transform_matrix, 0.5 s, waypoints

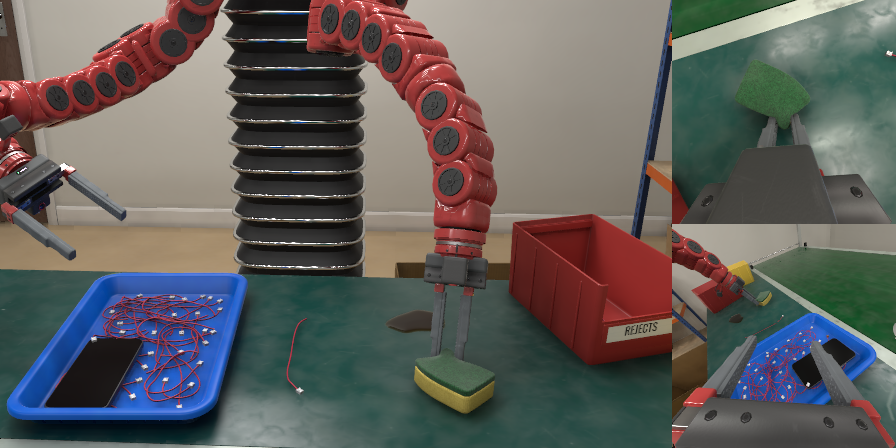R 688 -197 176, 34 84 -43, 82 -49 -30, 80. L 736 282 20, 46 -10 -88, -21 -98 0, 19. Camera 1528 174 524, -93 -5 -37, -5 100 0
right matrix: 0.466 0.816 0.342 0.688 0.247 -0.492 0.835 -0.197 0.850 -0.304 -0.431 0.176; gripper: 0.080
left matrix: 0.862 -0.212 0.461 0.736 -0.187 -0.977 -0.100 0.282 0.472 0.000 -0.882 0.020; gripper: 0.019

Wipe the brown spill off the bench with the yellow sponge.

right matrix: 0.465 0.816 0.343 0.688 0.248 -0.492 0.835 -0.197 0.850 -0.303 -0.431 0.176
left matrix: 0.863 -0.212 0.459 0.736 -0.186 -0.977 -0.100 0.283 0.470 0.001 -0.883 0.020; gripper: 0.071
